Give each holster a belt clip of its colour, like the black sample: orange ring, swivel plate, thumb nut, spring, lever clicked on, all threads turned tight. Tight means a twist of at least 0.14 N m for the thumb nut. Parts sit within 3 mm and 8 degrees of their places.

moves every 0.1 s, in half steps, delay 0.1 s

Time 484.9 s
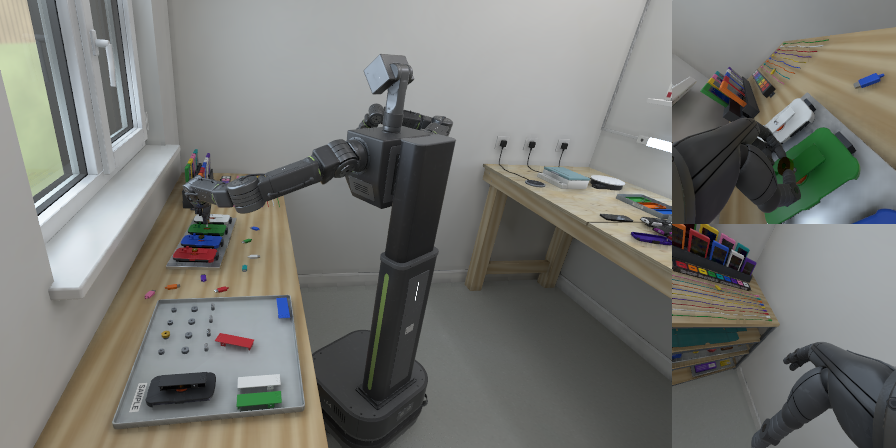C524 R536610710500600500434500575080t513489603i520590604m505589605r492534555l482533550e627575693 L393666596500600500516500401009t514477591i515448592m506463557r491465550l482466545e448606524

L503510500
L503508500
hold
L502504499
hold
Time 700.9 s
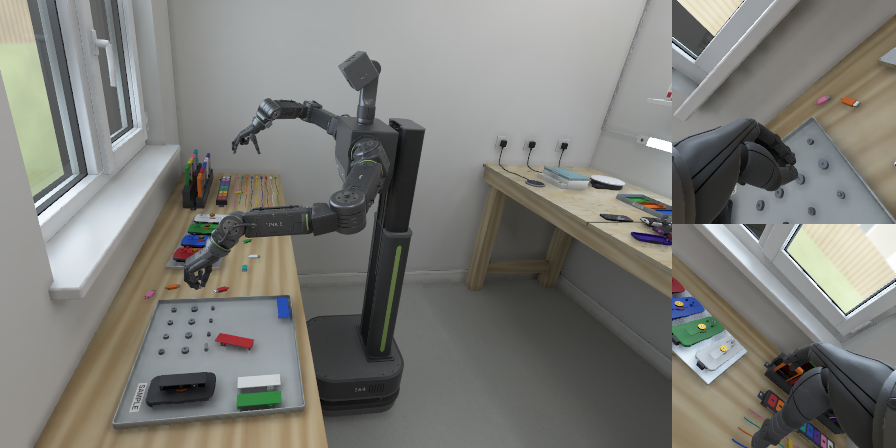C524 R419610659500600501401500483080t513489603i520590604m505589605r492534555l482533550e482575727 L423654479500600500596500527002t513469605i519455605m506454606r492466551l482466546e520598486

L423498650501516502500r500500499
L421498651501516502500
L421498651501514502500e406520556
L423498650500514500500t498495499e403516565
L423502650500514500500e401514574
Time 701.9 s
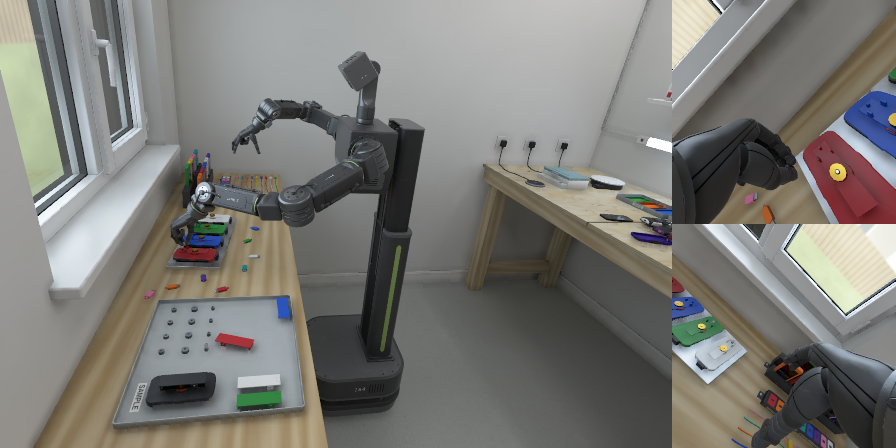C524 R419610659500600501401500483080t513489603i520590604m505589605r492534555l482533550e482575727 L392657539500600500600500506002t512469605i519455605m505454606r492465550l482466545e485607511

L488524529500502500500
hold
hold
hold
hold
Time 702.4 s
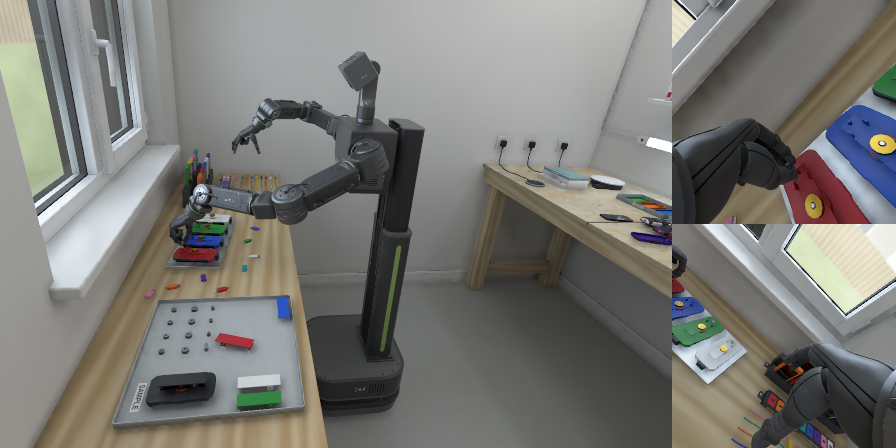C524 R419610659500600500401500483080t513489603i520590604m505589605r492534555l482533550e482575727 L388661547500600500600500503002t513469605i519455605m505454606r492465550l482466545e481609518

hold
hold
L503500495
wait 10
L503502500
L500506500
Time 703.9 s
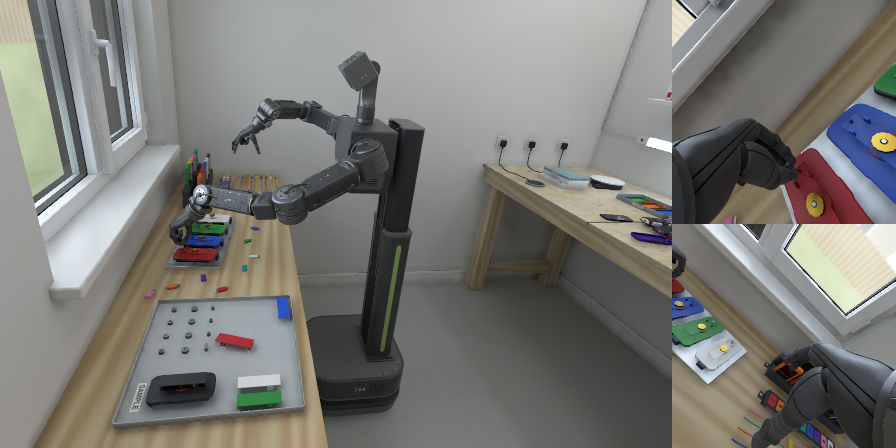C524 R419610659500600500401500483080t513489603i520590604m505589605r492534555l482533550e482575727 L388662546500600500600500503002t513469605i519455605m505454606r492465550l482466545e481609518

L498510501501498502500
L500514500
L501514502
L503512500
L503508500
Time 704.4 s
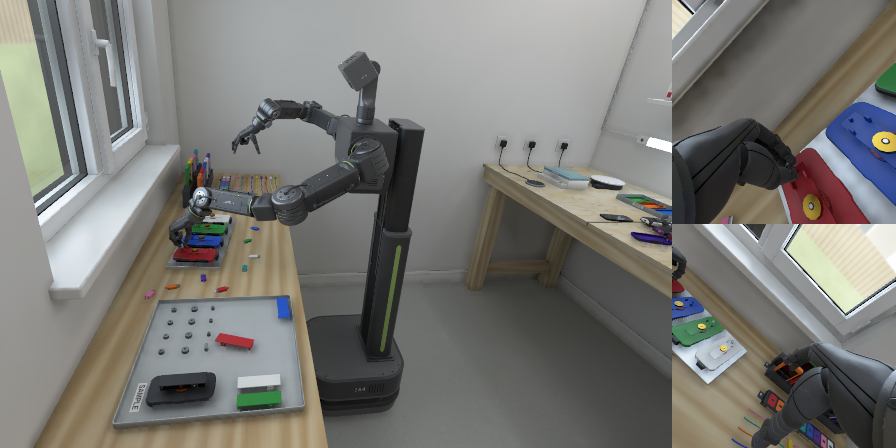C524 R419610659500600500401500483080t513489603i520590604m505589605r492534555l482533550e482575727 L388664546500600500600500504002t513469605i519455605m505454606r492465550l482466545e481610519

L503506500
L503504500
L503504500
hold
hold
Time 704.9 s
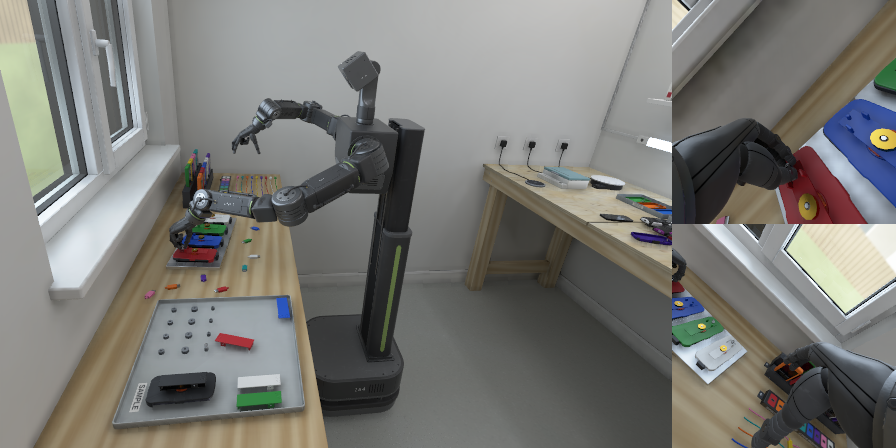C524 R419610659500600500401500483080t513489603i520590604m505589605r492534555l482533550e482575727 L388665547500600500600500504001t513469605i519455605m505454606r492465550l482466545e481611520

L502500499
L502502499
L503504500
L503504500
L503504500
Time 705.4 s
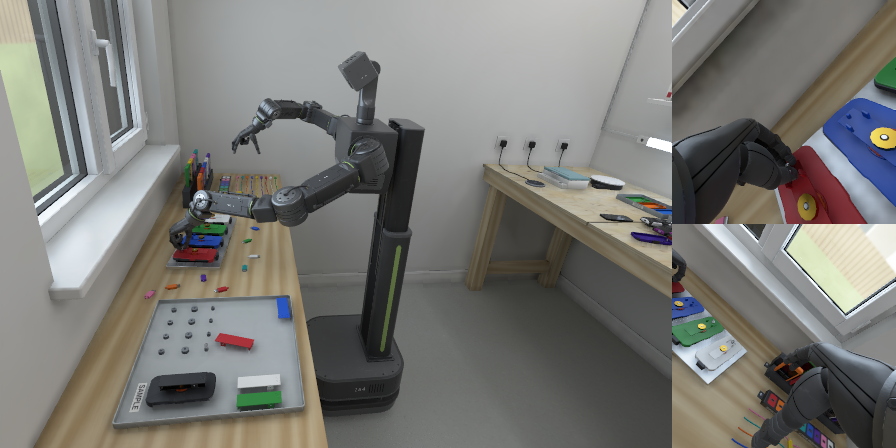C524 R419610659500600500401500483080t513489603i520590604m505589605r492534555l482533550e482575727 L387666547500600500600500504001t513469605i519455605m505454606r492465550l482466545e481611520

Lt499497499m500503499
Lt500501500i500499500m500499500
hold
Lt500501500i500498500m500498500
Lt500502500i500497500m500498500
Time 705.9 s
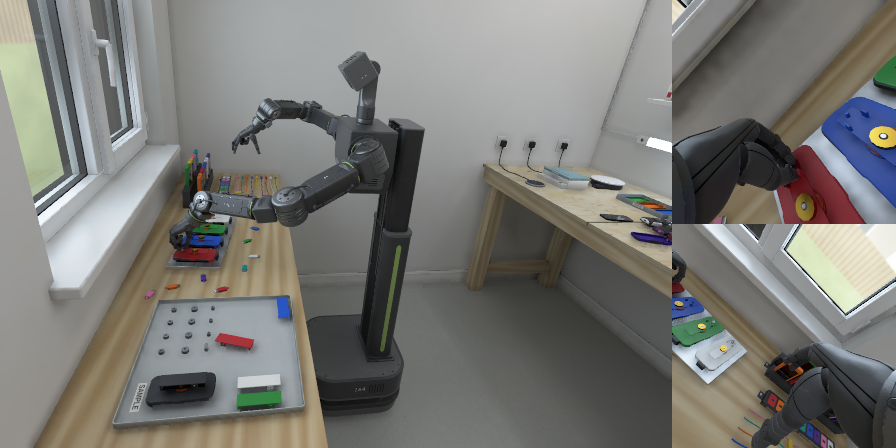C524 R419610659500600500401500483080t513489603i520590604m505589605r492534555l482533550e482575727 L388667547500600500600500504004t513470605i519455605m505452606r492465550l482466545e481611520

Lt500503500i500496500m500497500
Lt500505499i500494500m500494499r500500502l500500501
Lm500495499r500500503l500501502
Li501497501l500502502
Lt500501500i501498501m500499500l500501502
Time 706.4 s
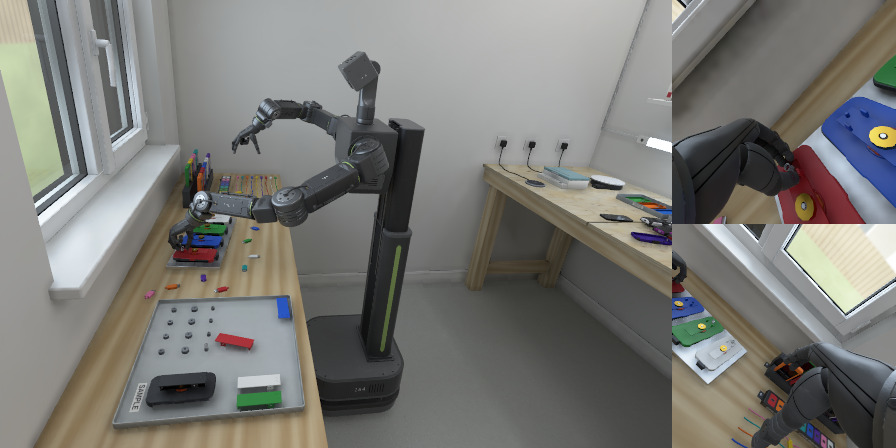C524 R419610659500600500401500483080t513489603i520590604m505589605r492534555l482533550e482575727 L388667547500600500600500504014t513474604i519448605m505447605r492465552l482467546e481611520

Lm500501500r500500502
Lm500501500l501500501
Ll501500501
Lr500501501l500500501
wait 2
L503488497
L505474496497500500500t500502500i500497500m500497500
L512456480497496500500
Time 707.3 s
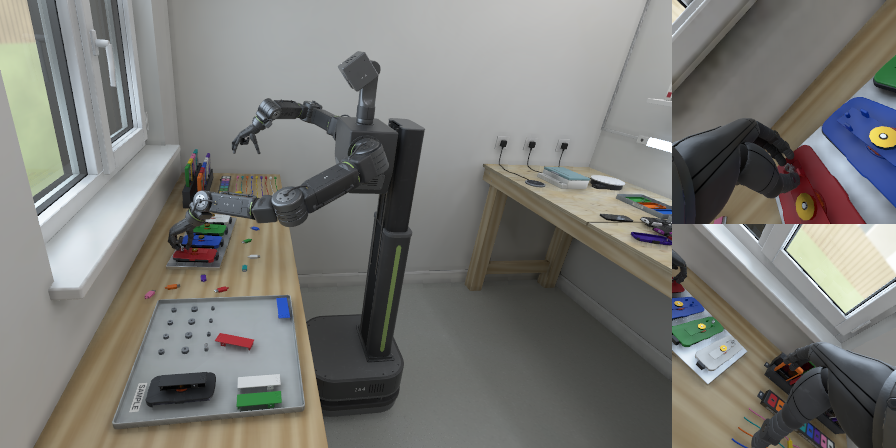C524 R419610659500600500401500483080t513489603i520590604m505589605r492534555l482533550e482575727 L388666547500600500600500504017t513476604i520446606m505446605r492466555l482468549e481611520

L522444458500490500500t500502500e516472460
L539444422500482500500e536470438
L555456392500476500500
L567470372500472500500
L570482364502470499500
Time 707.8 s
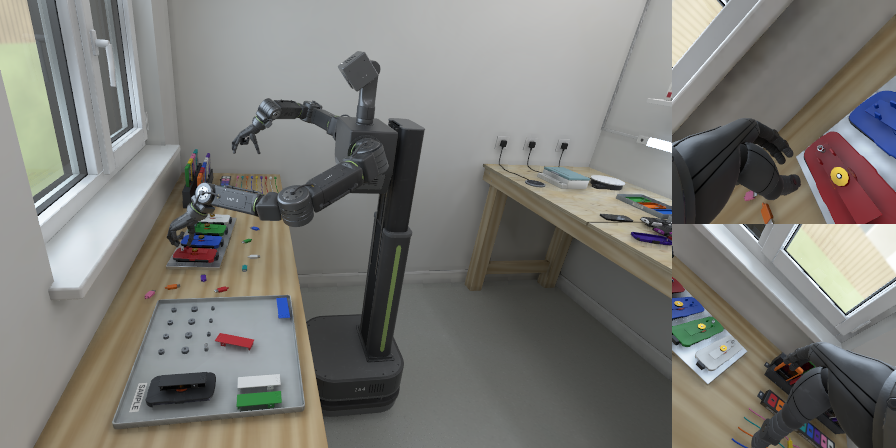C524 R419610659500600500401500483080t513489603i520590604m505589605r492534555l482533550e482575727 L394657534500600499599501514022t512478604i520444606m505444605r492466555l482468549e486607511

L571490361502470499500
L571496361502470499500
L569498359500468500500e571482447
L571500361499468498500e570478453
L571498361499468498500
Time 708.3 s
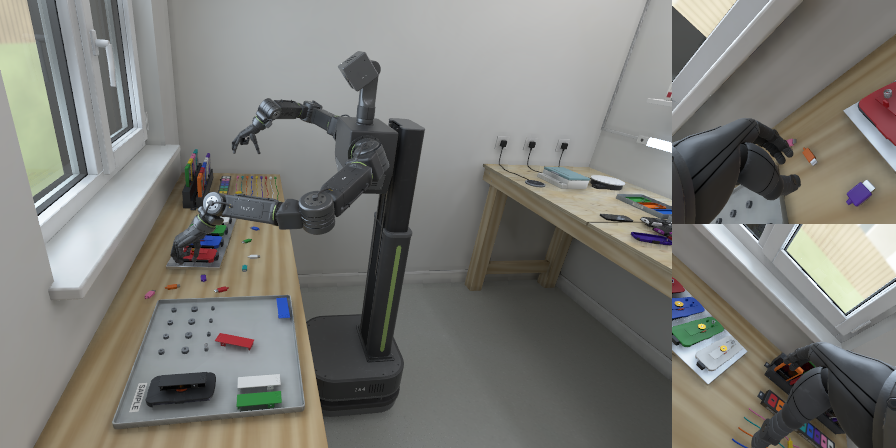C524 R419610659500600500401500483080t513489603i520590604m505589605r492534555l482533550e482575727 L407655505500600500593500536022t512478604i520444606m505444605r492466555l482468549e502604496

L571498361499470498500
L569498359500468500500
L571500361500468500500
L571500361500468500500
L571502361500470500500
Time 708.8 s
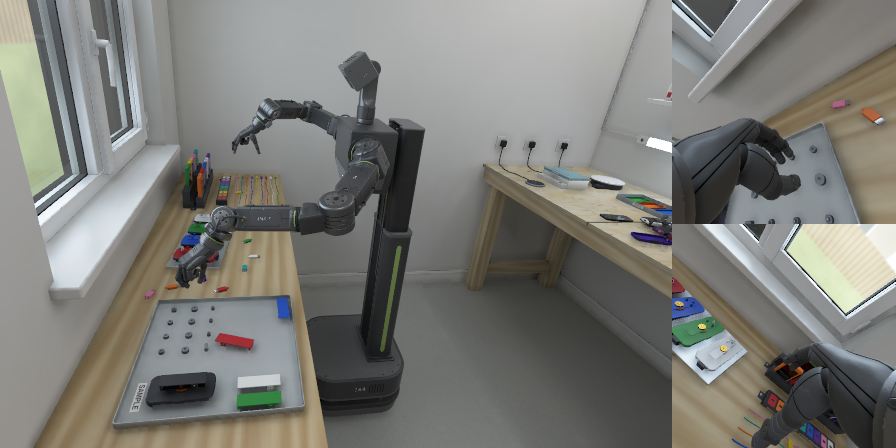C524 R419610659500600500401500483080t513489603i520590604m505589605r492534555l482533550e482575727 L421655476500600500583500555022t512478604i520444606m505444605r492466555l482468549e515600489

L569508362497470500500
L569518365497470500500
L564532375497472500500e509500498
L555542392500476500500
L539542425500482500500
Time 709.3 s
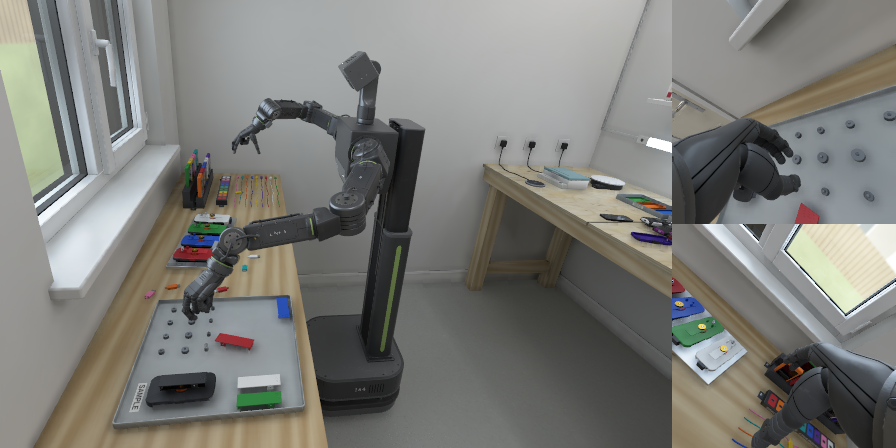C524 R419610659500600500401500483080t513489603i520590604m505589605r492534555l482533550e482575727 L434659448500600500570500571022t512478604i520444606m505444605r492466555l482468549e521599486

L523536456
L511524482
L505512496497498500500
L503502500
hold
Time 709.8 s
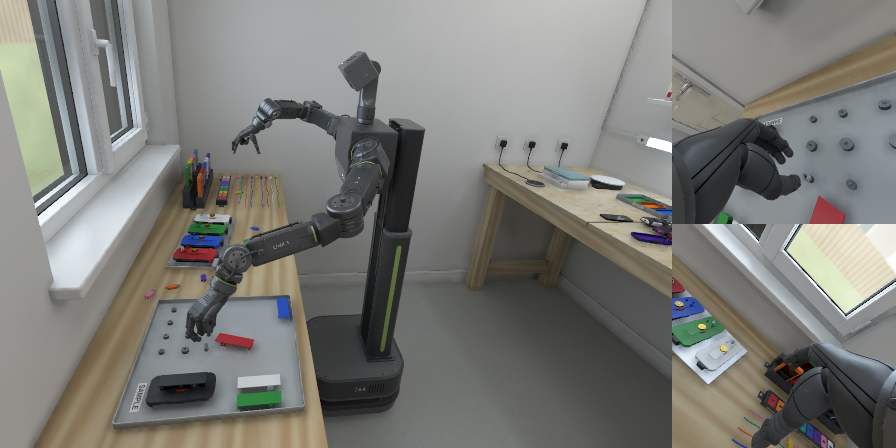C524 R419610659500600501401500483080t513489603i520590604m505589605r492534555l482533550e482575727 L438665440500600500565500576022t512478604i520444606m505444605r492466555l482468549e520601487

hold
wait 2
L501498504
L500496506
hold
hold
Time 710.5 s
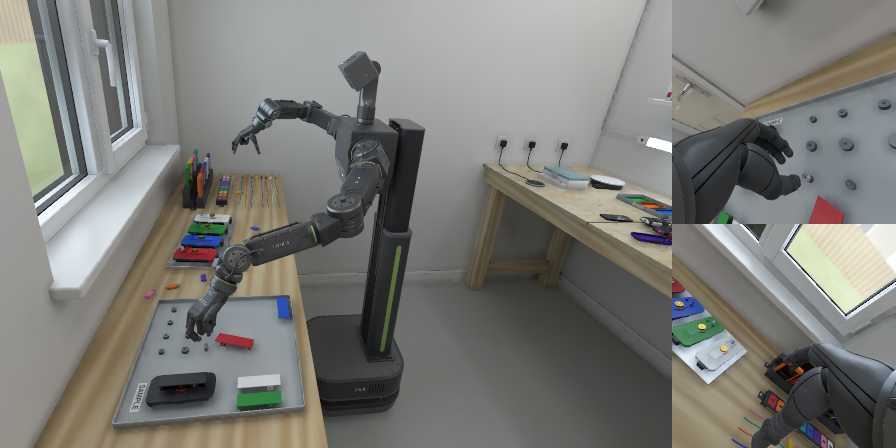C524 R419610659500600501401500483080t513489603i520590604m505589605r492534555l482533550e482575727 L438665441501600499565500576022t512478604i520444606m505444605r492466555l482468549e520601487

L501498502
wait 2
L503502503501508502500
L504506505501516502500
L507510505501524502500
L507514505500524500500
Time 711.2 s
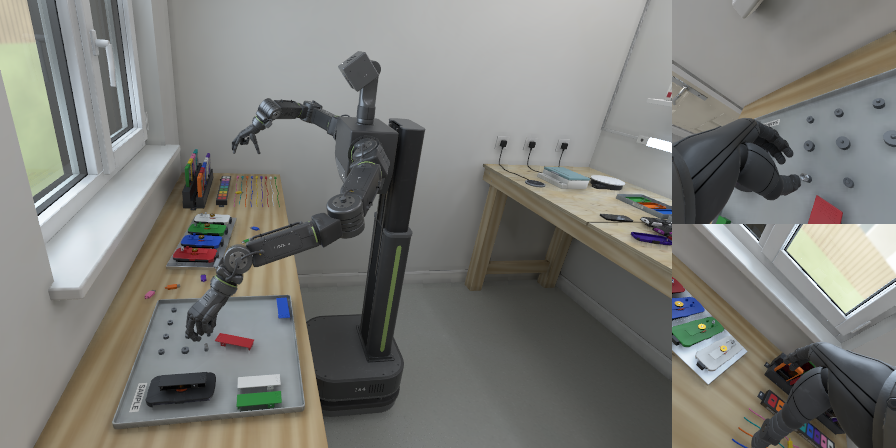C524 R419610659500600501401500483080t513489603i520590604m505589605r492534555l482533550e482575727 L438666441500600500569500572022t512478604i520444606m505444605r492466555l482468549e520601487

L507518505500520500500
L504522505500514500500
L503526503
L503530503
L501526502
